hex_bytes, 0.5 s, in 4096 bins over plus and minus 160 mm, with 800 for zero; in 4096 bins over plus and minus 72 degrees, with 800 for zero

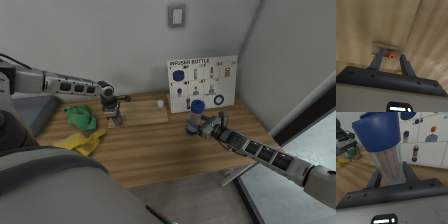R 127 461 391, -63 22 74, 76 0 65, 55. L -275 525 431, 0 100 0, 13 0 -99, 46. Base. Head 30 47. Camera 1357, 0 73 69, 100 0 0

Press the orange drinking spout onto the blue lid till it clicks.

8008008008008008009528037FB80F8017F1800F1C800800800800800
